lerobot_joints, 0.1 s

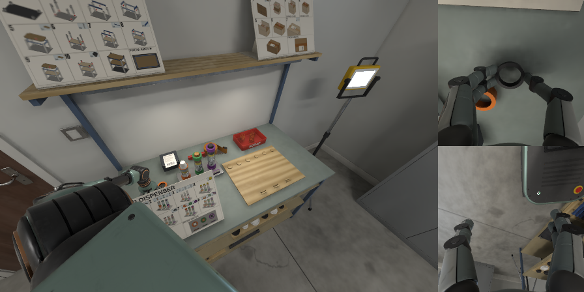R joints -25 3 45 1 -12 -87, 73 -277 641, 14 -4 -99, 5 100 -4, 126, tips 0 -75 146, 12 74 147, -12 74 147. L joints -25 55 69 65 -55 -51, 245 617 876, 0 0 -100, -86 51 0, 42, tips 0 30 145, 12 -30 146, -12 -30 147. Torso joints 933. Base. Head 35 43. Camera 118 49 1699, 60 42 -69, 57 -82 0
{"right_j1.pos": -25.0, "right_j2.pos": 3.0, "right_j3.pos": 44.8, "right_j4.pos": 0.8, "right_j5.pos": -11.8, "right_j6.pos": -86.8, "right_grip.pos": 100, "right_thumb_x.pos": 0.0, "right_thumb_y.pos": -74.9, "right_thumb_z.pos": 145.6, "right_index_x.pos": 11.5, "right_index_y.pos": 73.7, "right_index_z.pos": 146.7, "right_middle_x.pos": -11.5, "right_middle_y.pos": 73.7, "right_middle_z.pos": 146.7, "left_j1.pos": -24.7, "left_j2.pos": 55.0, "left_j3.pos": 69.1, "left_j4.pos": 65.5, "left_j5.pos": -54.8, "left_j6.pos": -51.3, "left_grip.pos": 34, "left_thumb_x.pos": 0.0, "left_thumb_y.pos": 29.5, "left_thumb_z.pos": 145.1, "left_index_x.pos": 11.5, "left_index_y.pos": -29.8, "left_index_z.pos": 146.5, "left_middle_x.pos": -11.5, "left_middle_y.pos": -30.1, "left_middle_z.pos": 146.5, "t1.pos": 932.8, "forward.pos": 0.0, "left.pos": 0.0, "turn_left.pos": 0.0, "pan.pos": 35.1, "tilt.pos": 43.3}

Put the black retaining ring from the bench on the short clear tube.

{"right_j1.pos": -25.0, "right_j2.pos": 3.1, "right_j3.pos": 44.7, "right_j4.pos": 0.8, "right_j5.pos": -11.8, "right_j6.pos": -86.8, "right_grip.pos": 100, "right_thumb_x.pos": 0.0, "right_thumb_y.pos": -74.9, "right_thumb_z.pos": 145.6, "right_index_x.pos": 11.5, "right_index_y.pos": 73.6, "right_index_z.pos": 146.8, "right_middle_x.pos": -11.5, "right_middle_y.pos": 73.6, "right_middle_z.pos": 146.8, "left_j1.pos": -28.8, "left_j2.pos": 61.0, "left_j3.pos": 75.8, "left_j4.pos": 68.1, "left_j5.pos": -55.5, "left_j6.pos": -49.0, "left_grip.pos": 22, "left_thumb_x.pos": 0.0, "left_thumb_y.pos": 16.5, "left_thumb_z.pos": 141.4, "left_index_x.pos": 11.5, "left_index_y.pos": -18.1, "left_index_z.pos": 143.3, "left_middle_x.pos": -11.5, "left_middle_y.pos": -18.4, "left_middle_z.pos": 143.7, "t1.pos": 932.8, "forward.pos": 0.0, "left.pos": 0.0, "turn_left.pos": 0.0, "pan.pos": 35.0, "tilt.pos": 43.3}
